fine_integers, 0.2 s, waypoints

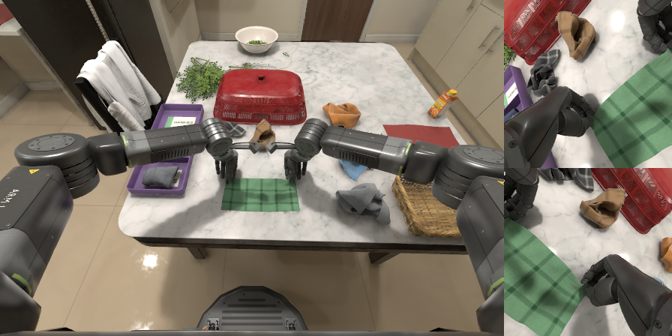R 495 -132 23, -37 -5 -93, 92 12 -37, 0, tips 15 46 121, 22 56 125, 5 55 124, -13 51 122, -28 53 110. L 497 74 22, -37 6 -93, -92 14 37, 0, tips 16 -47 122, 21 -58 125, 4 -54 124, -13 -52 122, -28 -54 109. Base. Head 0 52. Camera 80 0 641, 60 0 -80, 0 -100 0
49453,-13230,2310,-18907,-21474,4158,0,1527,4619,12106,2250,5630,12530,451,5482,12415,-1263,5146,12163,-2800,5347,10957,49740,7372,2229,18618,-21788,-4193,0,1565,-4686,12176,2124,-5836,12536,420,-5396,12386,-1267,-5213,12157,-2776,-5405,10945,0,0,0,8,9063

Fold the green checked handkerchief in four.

49557,-13249,2387,-18980,-21551,4052,210,1527,3619,12406,2050,5830,12530,451,5882,12515,-1263,5946,12163,-2802,5808,10959,49938,7351,2313,18666,-21838,-4131,174,1465,-3586,12376,2124,-5736,12536,420,-5796,12487,-1267,-5913,12157,-2778,-5966,10947,0,2,-1,-15,9043
